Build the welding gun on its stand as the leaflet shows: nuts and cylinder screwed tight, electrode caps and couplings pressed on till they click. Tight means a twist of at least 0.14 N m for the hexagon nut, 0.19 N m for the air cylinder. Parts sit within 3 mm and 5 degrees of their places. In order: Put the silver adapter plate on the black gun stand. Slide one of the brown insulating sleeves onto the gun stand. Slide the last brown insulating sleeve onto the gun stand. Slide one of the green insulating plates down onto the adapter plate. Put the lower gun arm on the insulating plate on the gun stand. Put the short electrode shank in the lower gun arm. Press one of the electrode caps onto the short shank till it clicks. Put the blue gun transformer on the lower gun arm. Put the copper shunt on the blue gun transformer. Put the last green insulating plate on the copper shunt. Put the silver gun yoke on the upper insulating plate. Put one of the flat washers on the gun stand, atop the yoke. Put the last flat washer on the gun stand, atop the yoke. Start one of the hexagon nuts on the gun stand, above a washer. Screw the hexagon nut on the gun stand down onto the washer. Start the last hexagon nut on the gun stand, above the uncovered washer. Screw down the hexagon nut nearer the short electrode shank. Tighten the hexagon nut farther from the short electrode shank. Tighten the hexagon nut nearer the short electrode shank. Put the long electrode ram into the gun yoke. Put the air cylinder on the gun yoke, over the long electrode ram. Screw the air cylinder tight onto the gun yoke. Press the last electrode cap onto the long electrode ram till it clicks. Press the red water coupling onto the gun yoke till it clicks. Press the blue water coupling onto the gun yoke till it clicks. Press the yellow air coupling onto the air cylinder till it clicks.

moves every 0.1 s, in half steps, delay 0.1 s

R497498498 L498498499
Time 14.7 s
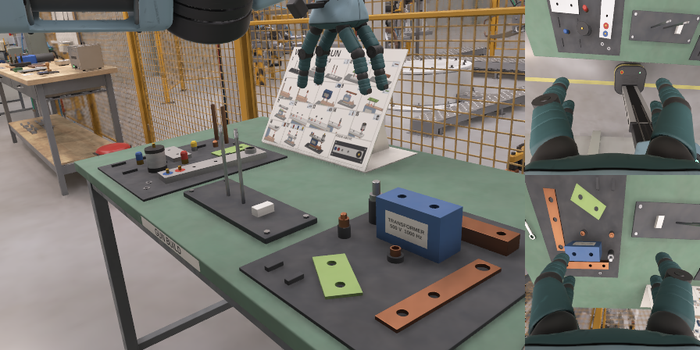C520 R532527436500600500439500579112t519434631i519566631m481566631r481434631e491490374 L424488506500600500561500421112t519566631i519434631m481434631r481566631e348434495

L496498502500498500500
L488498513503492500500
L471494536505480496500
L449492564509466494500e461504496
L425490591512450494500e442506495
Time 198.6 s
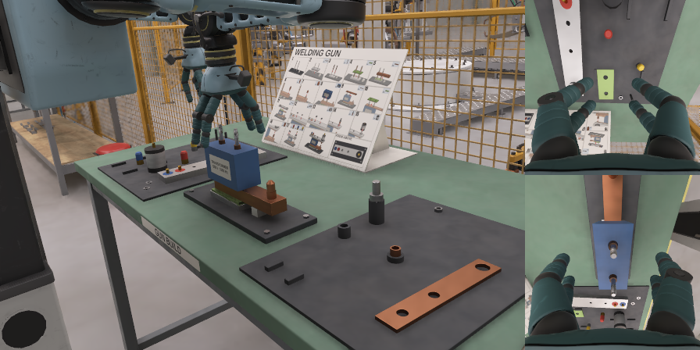C520 R483555483500600500418500442112t518435631i519566631m481566631r481434631e527494421 L458552573500600500440500580050t518533631i519467631m481467631r481533631e385485555

R509450484500494500500t500505500i500494500m500494500r500506500
R530454458500482500500t500512500i500488500m500488500r500512500
R552478426500468500500t500512500
R573508400500456500500t500511500i500489500m500489500r500511500
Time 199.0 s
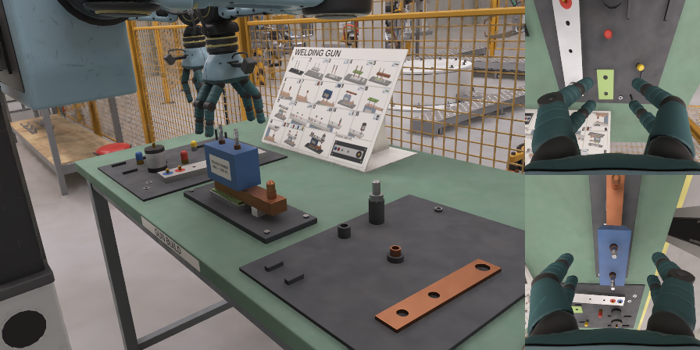C520 R485549479500600500422500437100t518443631i519559632m481558632r481441632e529492418 L458552573500600500440500580050t518533631i519467631m481467631r481533631e385485555

R586528382500448500500t500511500i500490500m500489500r500511500
R592542374498444499500t500512494i500489498m500489498r500511499
R594546370498442499500t500511489i500489494m500489493r500511494e503494343
R594548370498442499500t500517483i500488488m500488487r500511488
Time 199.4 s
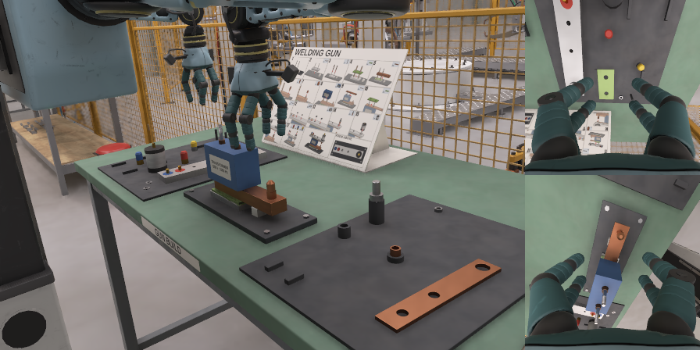C520 R500553460500600501444500417073t518457629i519546631m481546631r481453631e535491396 L458551573500600500440500580050t518533631i519467631m481467631r481533631e385485555

R593546372498442499500t500513486i500484483m500484483r500516483
R591548371498442499500t499505494i500487485m500487486r500514485
R594546370498442499500t499503497i500496494m500495494r500505494
R594546370498442499500t500501498i500497495m500497496r500504495
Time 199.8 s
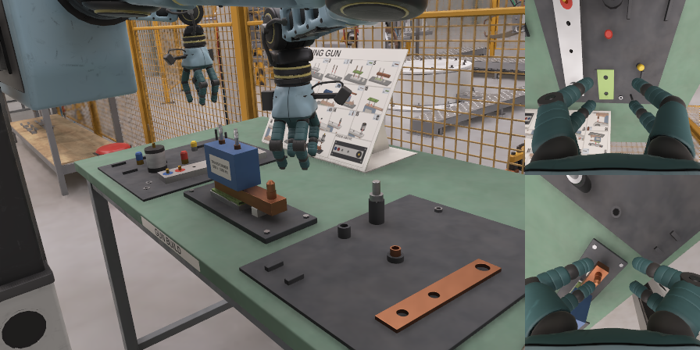C520 R516561439500600501475500403044t519470614i519530615m481530615r481470615e531490368 L458552573500600500440500580050t518533631i519467631m481467631r481533631e385485555

R594546370498444499500t500505497i500497500m500497500r500503500
R593548372498442499500t500501499i500498498m500498498r500502498
R593548372500442497500t500503498i500494497m500494497r500506497
R593546372500442497500t500499500i500500498m500500498r500500498
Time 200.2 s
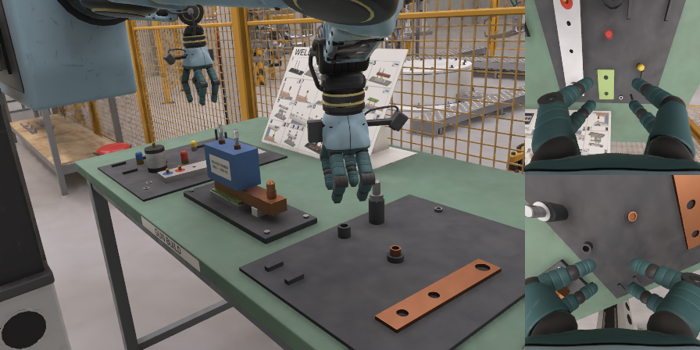C520 R532570418499600500508500400038t519473612i519528613m481527613r481472613e520489348 L458551573500600500440500580050t518533631i519467631m481467631r481533631e385485555

R594546373500442497500
R594546373498442499500
R590548380500446497500
R567552408500458497500
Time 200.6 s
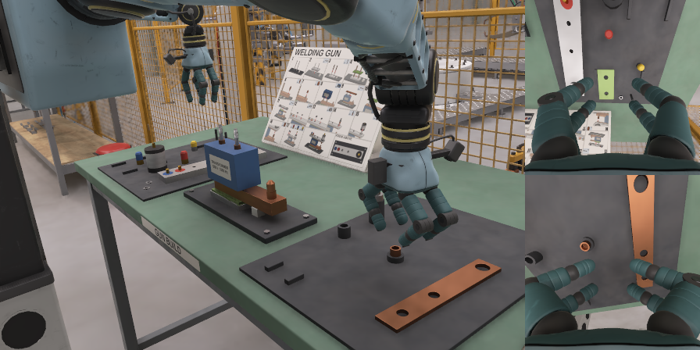C520 R546577399499600500537501407038t519473612i519527612m481527612r481473612e512487340 L458551573500600500440500580050t518533631i519467631m481467631r481533631e385485555

R540552443500474497500
R517538475
R504520491
hold
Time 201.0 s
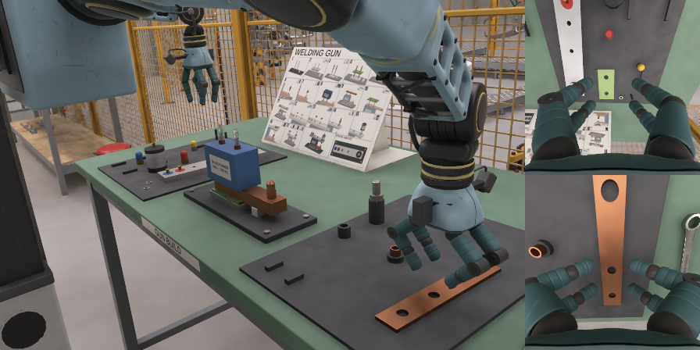C520 R556586387500600500554500416039t519473612i519527612m481527612r481472612e512488340 L459551573500600500440500580050t518533631i519467631m481467631r481533631e385485555

hold
hold
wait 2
R498500503
hold
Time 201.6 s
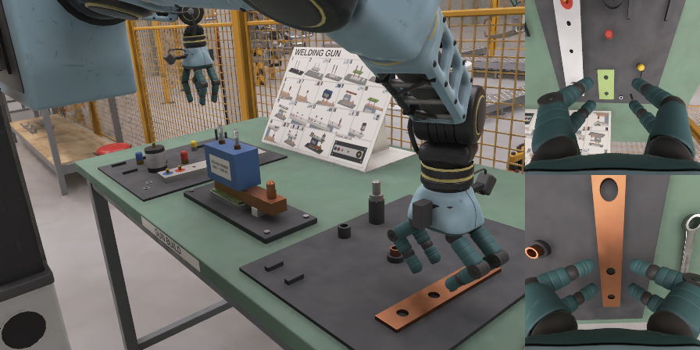C520 R556586387500600500554500416039t519473612i519527612m481527612r481472612e512488340 L458551573500600500440500580050t518533631i519467631m481467631r481533631e385485555

R498498503
hold
hold
hold
hold
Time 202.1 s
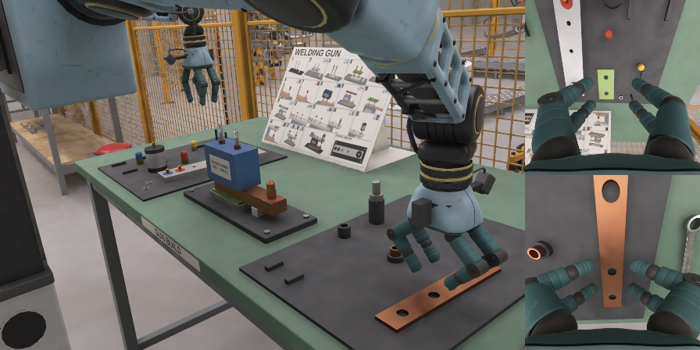C520 R555586387500600500554500416039t519473612i519527612m481527612r481472612e512488340 L458551573500600500440500580050t518533631i519467631m481467631r481533631e385485555

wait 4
R498516499
R497530500
R497538500
R497534500500498500500
R498524499
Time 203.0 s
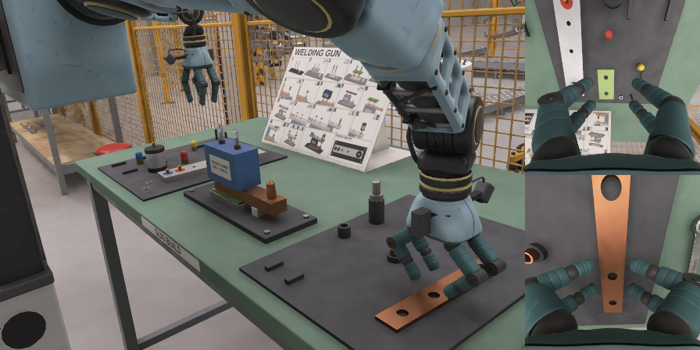C520 R555590387500600500554500416039t519473612i519527612m481527612r481472612e514489341 L458551573500600500440500580050t518533631i519467631m481467631r481533631e385485555

R498516499
R498508499500500500500
hold
hold
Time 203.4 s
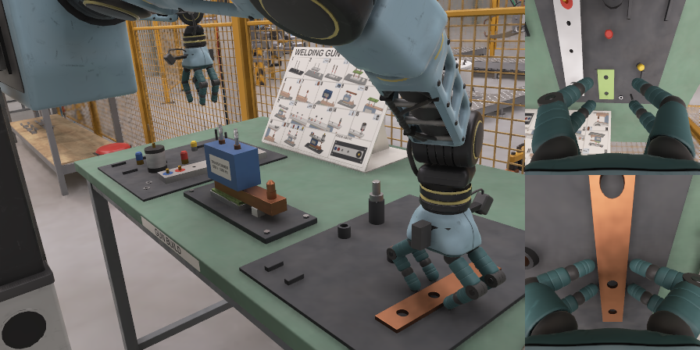C520 R555593387500600500555500416039t519473612i519527612m481527612r481472612e515491343 L458551573500600500440500580050t518533631i519467631m481467631r481533631e385485555

Rt500503498i500497498m500497498r500503498
R498500499
R498502499t500508498i500492498m500492498r500508498
Rt500502499i500496498m500496498r500504498
R498502499t500506497i500490495m500490495r500510495
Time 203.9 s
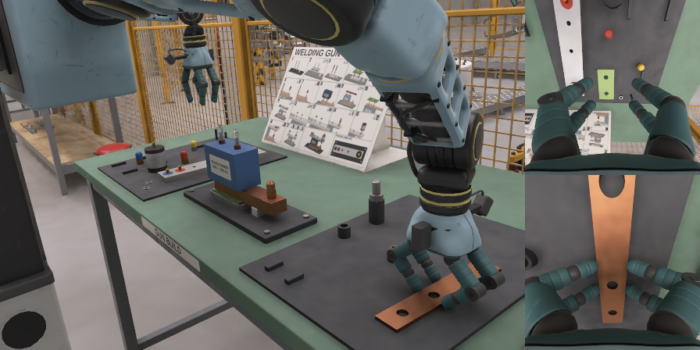C520 R555594387500600500555500416030t519477610i519523610m481523610r481476610e515491343 L458551573500600500440500580050t518533631i519467631m481467631r481533631e385485555

Rt500502498i500495497m500496497r500505497
Rt500500499i500499499m500499499r500501499
Rt500502499i500496499m500497499r500503499
Rt500503499m500496498r500504498
Ri500495498m500495498r500505498
Rt500503499i500494498r500506498
Ri500494497m500494497r500506497
Rt500504499i500493497m500493497r500507497
Rt500505498i500492496m500492496r500508496
hold
R498500499i500491495m500491495r500509495
R498494499
R498486499t500506496i500489494m500490494r500510494
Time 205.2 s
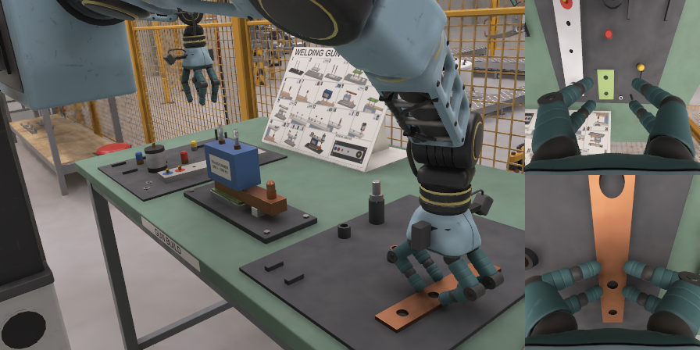C520 R555594387500600500555500416024t519480608i519520608m481520608r481480608e515491343 L458551573500600500440500580050t518533631i519467631m481467631r481533631e385485555

R498478499
R490462510500506500500t500507496i500488493m500489493r500512493
R478440528500514500500
R455424556500528500500t500508495i500487492m500487492r500513492
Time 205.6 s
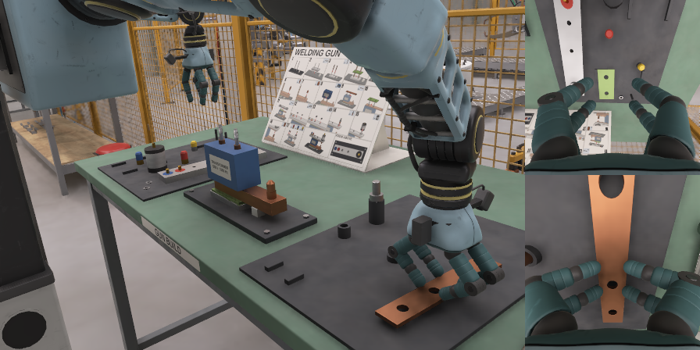C520 R555591387500600500554500416024t519480608i519520608m481520608r481480608e514490342 L459551573500600500440500580050t518533631i519467631m481467631r481533631e385485555

R432422586500544500500
R414426608500554500500t500509495i500486491m500486491r500514491
R403432620500560500500
R401434623500562500500t500510494i500485490m500485490r500515490e543502540
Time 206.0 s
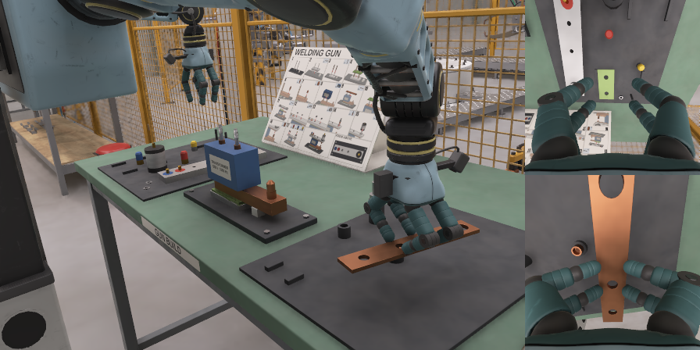C520 R546579400500600500535500406024t519480608i519520608m481520608r481480608e513488340 L458551573500600500440500580050t518533631i519467631m481467631r481533631e385485555

R401434623502564501500
R402432622500562500500t500510493i500484488m500484488r500516488
R399432622499562502500
R401432623500562500500t500511493i500483487m500483487r500517488
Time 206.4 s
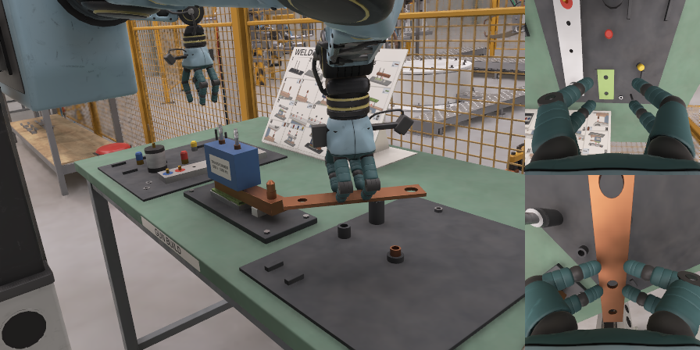C520 R530568421501600500498500400024t519480608i519520609m481520608r481480608e520489348 L458551573500600500440500580050t518533631i519467631m481467631r481533631e385486555

R401434623502562501500
R401434623502562501500t500512492i500482486m500482486r500518487e556496642
R399434622502562501500e545492659
R399434622502562501500e531488664
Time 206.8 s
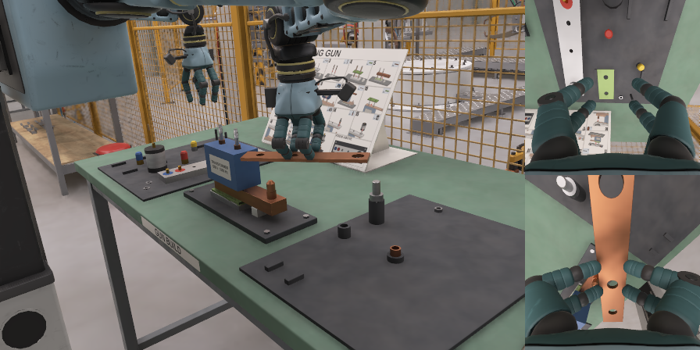C520 R514557441501600500462500407024t519480608i519520609m481520608r481480608e531489368 L458551573500600500440500580050t518533631i519467631m481467631r481533631e385485555

R399432622502562501500e514490667
R402442617502560501500e498488663
R409462607502556501500e485496646
R430492582502542501500e478502614
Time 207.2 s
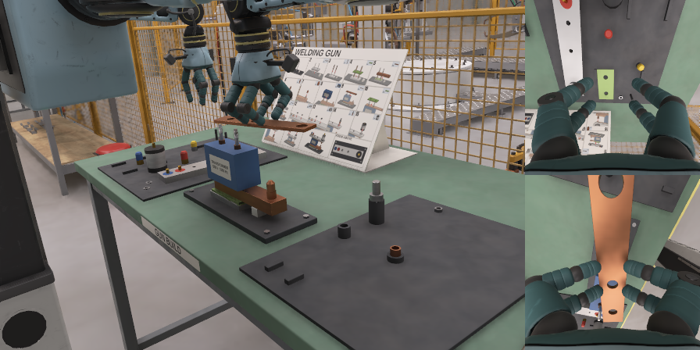C520 R497547462501600499432500427024t519480608i519520609m481520608r481480608e535487396 L458552573500600500440500580050t518533631i519467631m481467631r481533631e385486555

R455526549502526501500
R478538521
R492530504
hold
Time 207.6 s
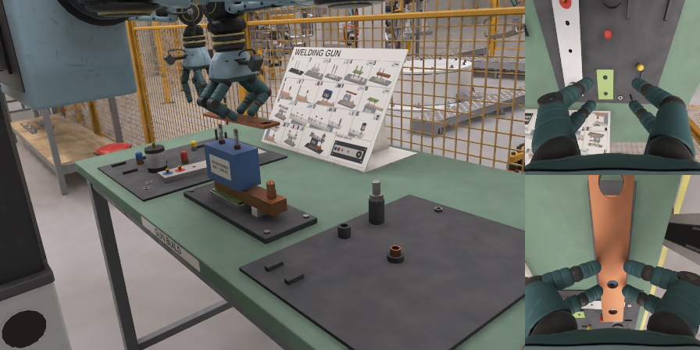C520 R488549473501600499419500442024t519480608i519520609m481520608r481480608e532489411 L458552573500600500440500580050t518533631i519467631m481467631r481533631e385485555

R500502497502500501500
hold
hold
hold
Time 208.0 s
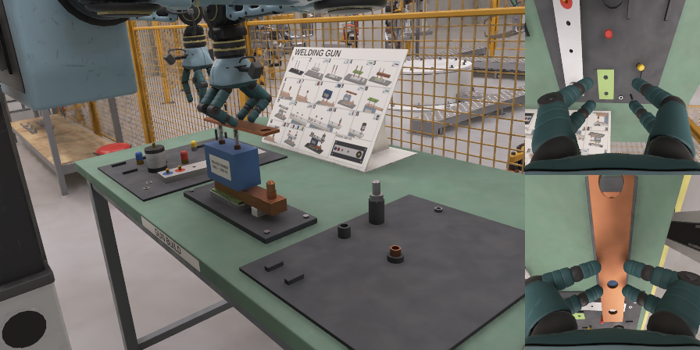C520 R488551474500600500418500442024t519480608i519520609m481520608r481480608e532490411 L458552573500600500440500580050t518533631i519467631m481467631r481533631e385485555

hold
R499498494
hold
R499496494
R501496496
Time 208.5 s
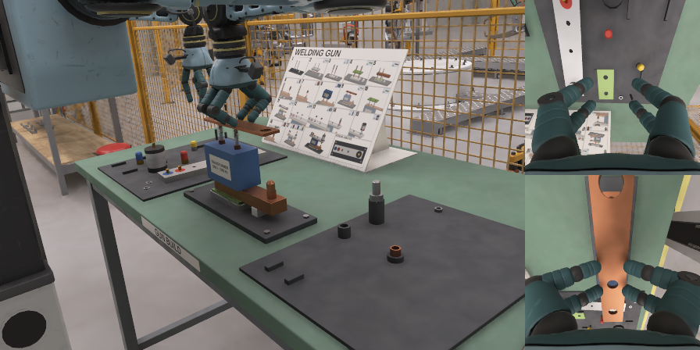C520 R488551473500600500418500442024t519480608i519520609m481520608r481480608e532490411 L458552573500600500440500580050t518533631i519467631m481467631r481533631e385485555

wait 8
R498498499
R500498500500502500500
R500504500
R501512498
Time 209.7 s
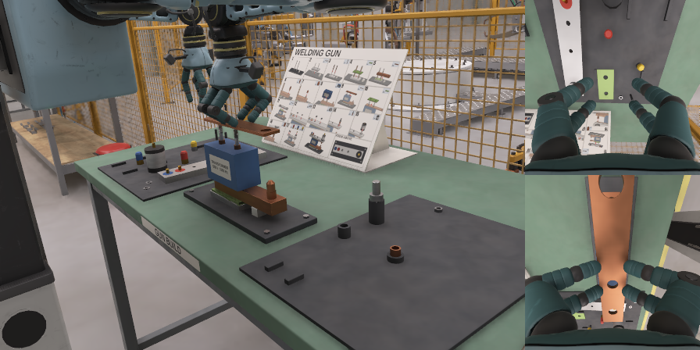C520 R488551474500600500418500442024t519480608i519520609m481520608r481480608e532490411 L458552573500600500440500580050t518533631i519467631m481467631r481533631e385485555

R500524497
R500532497i500481485
R500534497
R498530496
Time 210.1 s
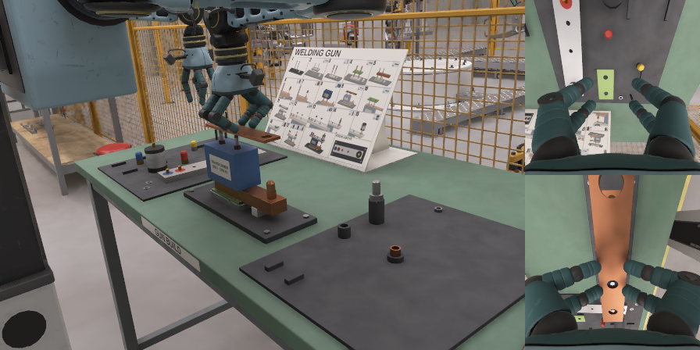C520 R488555474500600499418500443024t519480608i519520609m481520608r481480608e532492411 L458552573500600500440500580050t518533631i519467631m481467631r481533631e385485555

R500522497
R498514496
R500510497
R500506497
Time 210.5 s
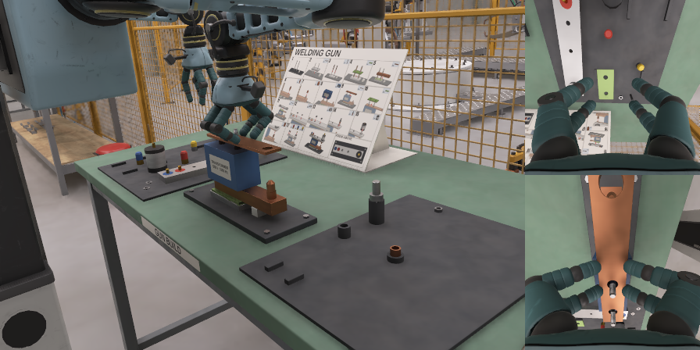C520 R488559474500600499418499443024t519480608i519520609m481520608r481480608e531494411 L458552573500600500440500580050t518533631i519467631m481467631r481533631e385485555

R501504496
hold
R501500496
R501498498
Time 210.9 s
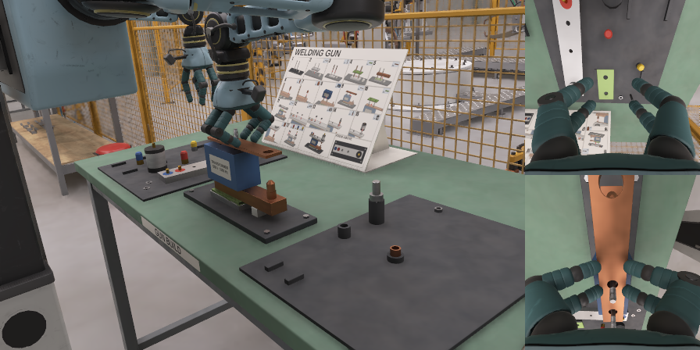C520 R489561474500600499418500443024t519480608i519520609m481520608r481480608e531495411 L458552573500600500440500580050t518533631i519467631m481467631r481533631e385485555

R500498500
R497498500
R494498498
hold
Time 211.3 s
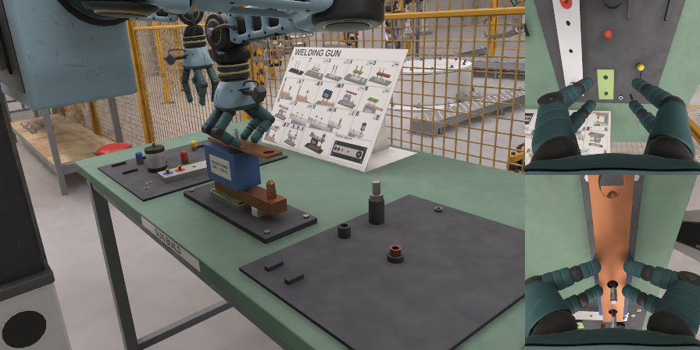C520 R489561474500600499418500443024t519480608i519520609m481520608r481480608e531495411 L458552573500600500440500580050t518533631i519467631m481467631r481533631e385485555

R496498495
R500498493
hold
R503498495
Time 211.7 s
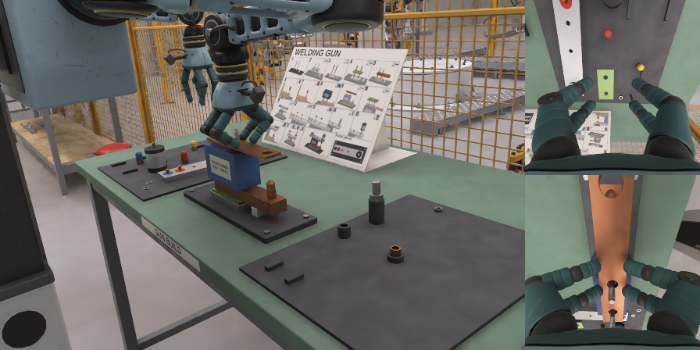C520 R488561474500600499418500443024t519480608i519520609m481520608r481480608e531495411 L458552573500600500440500580050t518533631i519467631m481467631r481533631e385485555

R501500498
R498504499
hold
hold
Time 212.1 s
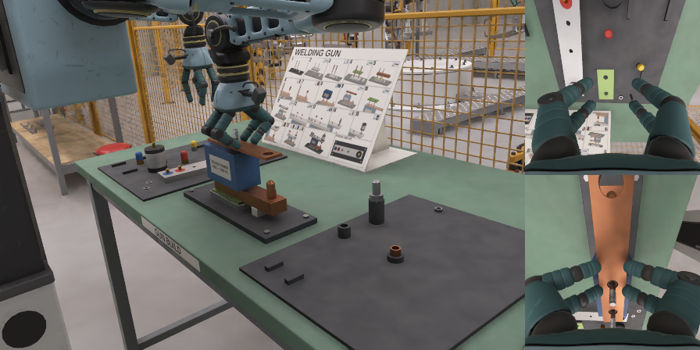C520 R488562474500600499418500443024t519480608i519520609m481520608r481480608e531495411 L458552573500600500440500580050t518533631i519467631m481467631r481533631e385485555

R500498497
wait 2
R500500497t500506496i500489493m500489493r500510494
Rt499500500i500500499m500501500r500501500
R500498497t500498500i500502500m500502500r500498500
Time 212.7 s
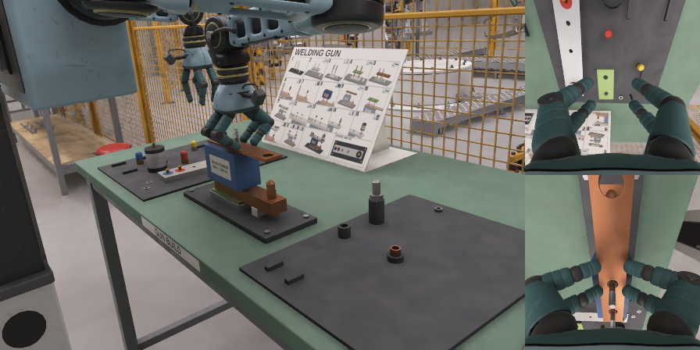C520 R488562474500600499418500443024t519480608i519520609m481520608r481480608e531496411 L458552573500600500440500580050t518533631i519467631m481467631r481533631e385485555

Rt500496500i500504500m500504500r500496500
Rt501493503i500507503m500507503r500493503
Rt500494503
Rt500496503i500505503r500495503
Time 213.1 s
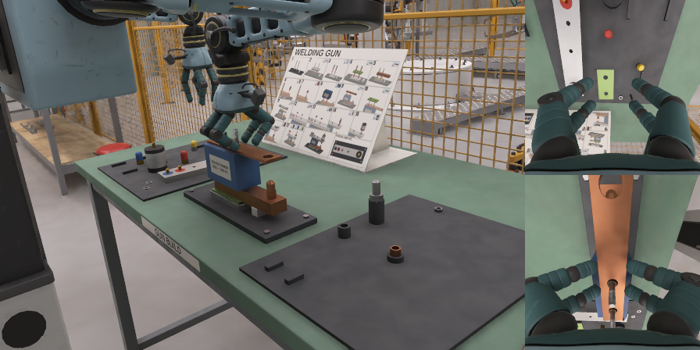C520 R488562474500600499418500443033t519475609i519524610m481524610r481476610e531495411 L458552573500600500440500580050t518533631i519467631m481467631r481533631e385485555

Rt500498502m500502502
hold
hold
R500492497
R500478497
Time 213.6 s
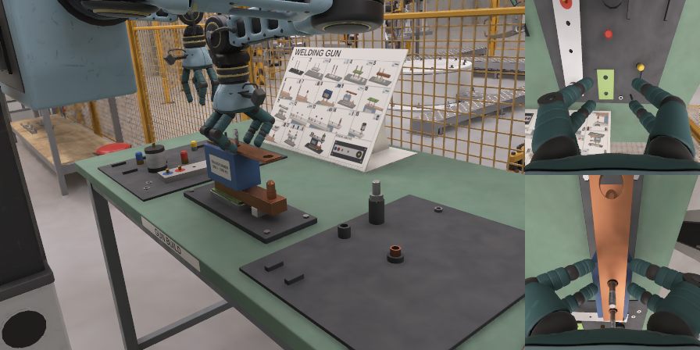C520 R488562474500600499418500443039t519472612i519527612m481527612r481472612e531495411 L458552573500600500440500580050t518533631i519467631m481467631r481533631e385485555

R500472497
hold
hold
hold
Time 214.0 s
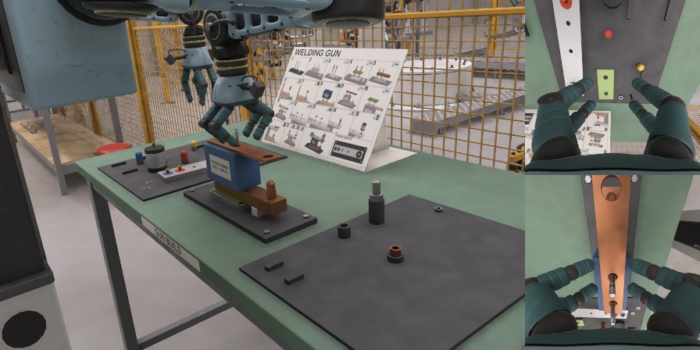C520 R488559474500600500418500443039t519472612i519528612m481528612r481472612e531494411 L458552573500600500440500580050t518533631i519467631m481467631r481533631e385485555

R500498497
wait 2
Lt500505501i500495501m500495501r500505501
Lt500515502i500485502m500484502r500515502
Lt500523501i500474501m500473501r500526501
Lt500527499i500472499m500472499r500528499
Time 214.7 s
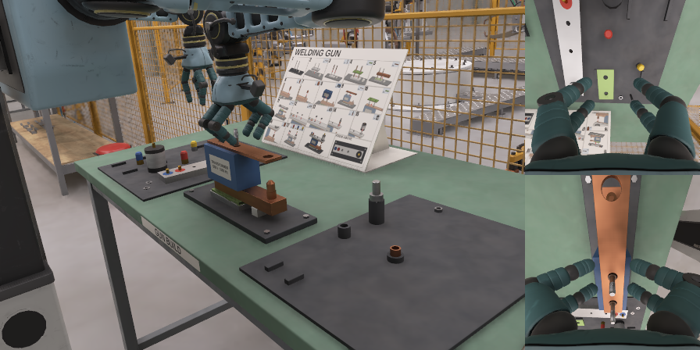C520 R488558474500600499418500443039t519472612i519528612m481528612r481472612e531494411 L458552573500600500440500580060t518538632i519463632m481463632r481537632e385485555

Lt500520498i500479498m500479498r500521498
hold
hold
hold
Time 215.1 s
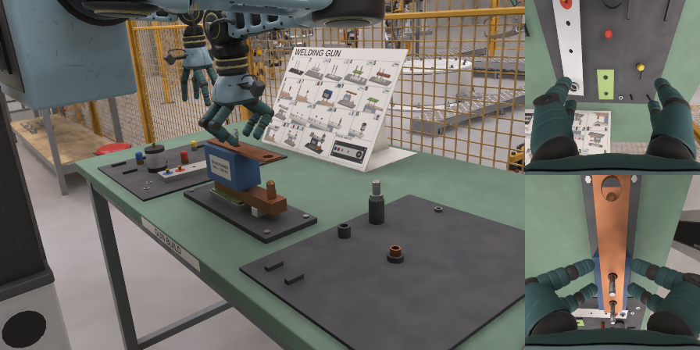C520 R488558474500600499418500443039t519472612i519528612m481528612r481472612e531494411 L458552573500600500440500580112t518565631i519436632m481436631r481564632e385485555

R503472495500498500500 L509480501
R511448488500492500500t500503497i500497497m500497497r500503497 L523466506t500494500i500506500m500506500r500494500
R538442471500474500500t500509497i500491497m500491497r500509497 L555472519t500488500i500512500m500512500r500488500
R569454448500454500500t500510498i500490498r500510498 L586494531t500488500m500512500r500488500
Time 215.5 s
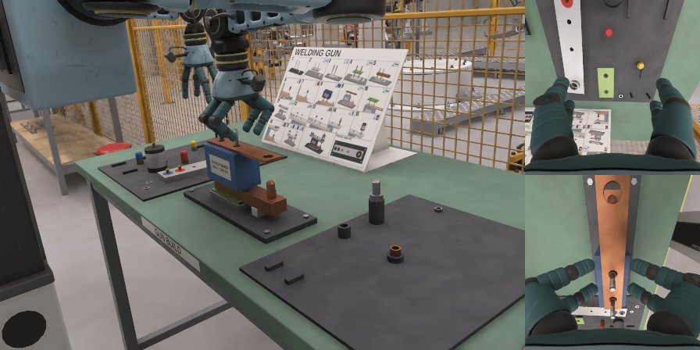C520 R489555473500600499419500442038t519473612i519527611m481527612r481473611e532492411 L460549574500600500440500580112t518565631i519435632m481435631r481565631e386485555

R598474427500434500500t500501499i500498499m500499499r500502499 L592528533t500489500i500510500m500511500r500489500
R614490414500422500500t500506496i500490494m500491494r500510494 L579560527t500489500i500510500m500511500r500489500
R622500407500416500500t500503499i500496498m500496498r500504498 L547594516t500489496i500510499m500511497r500489497
R623502406498412499500t500508496i500490494m500489494r500510494 L520618507t500489491i500510496m500511493r500489493
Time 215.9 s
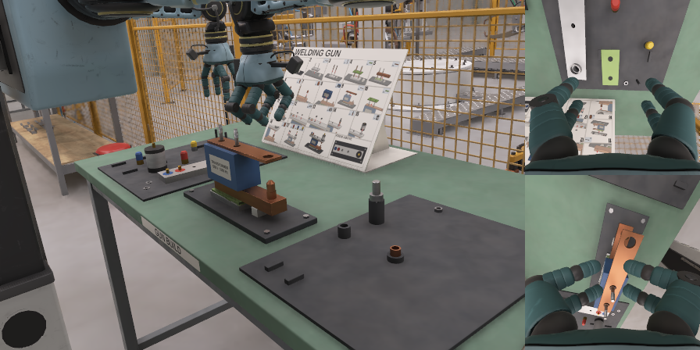C520 R503549463500600500442500418024t519480609i519520609m481521609r481480609e535488394 L474552579499600499440500580086t518550631i519448632m481449631r481551631e401487556

R623502406498412499500t500500502i500501503m500500503r500499503 L503634502t500487485i500510489m500513486r500487486
R625504407498412499500m500502503r500498503e475486389 L498636499t500494491i500513485m500506491r500494491
R626506408498412499500i500504504 L498620499t500494493i500505491m500505492r500495492
R627506406501412498500 L497594498i500505493m500504495r500496495
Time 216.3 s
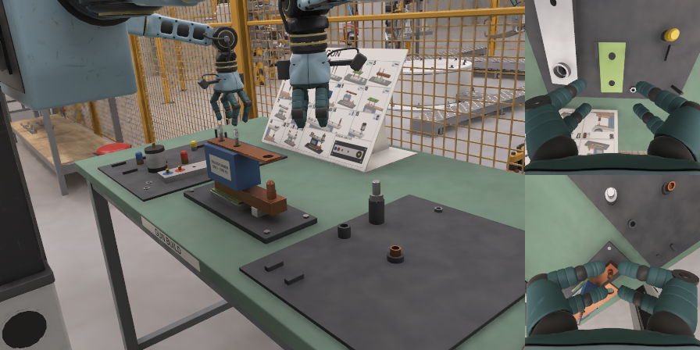C520 R524550448500600500490500401015t519484608i519515608m481515608r481485608e533486372 L476573581499600499440500580058t518535619i519461624m481463621r481537621e409495554

R627504406501412498500 L497558498t500498499i500501501m500503499r500497499
R626504405500412497500 Lt500494498i500509499m500510498r500491498
R625504407500412497500 Lt500498499i500503499m500503499r500498499
R621504409498414499500 Lt500496498i500507497m500506498r500494498
